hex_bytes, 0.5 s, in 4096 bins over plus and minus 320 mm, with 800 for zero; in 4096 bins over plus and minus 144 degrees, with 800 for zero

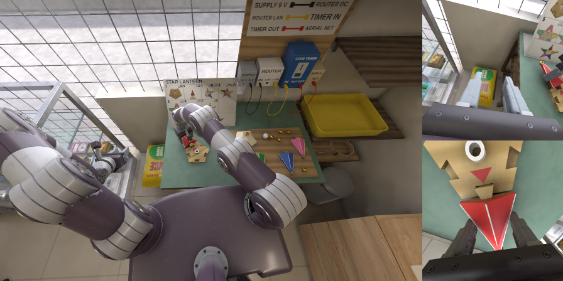R -148 851 511, 0 100 1, -79 1 -61, 62. L -415 690 346, -5 62 78, 100 0 7, 40. Base. Camera 890, 0 86 50, 100 0 0

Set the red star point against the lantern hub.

7FB7F28408008028075CC80080080080080080093A800800800
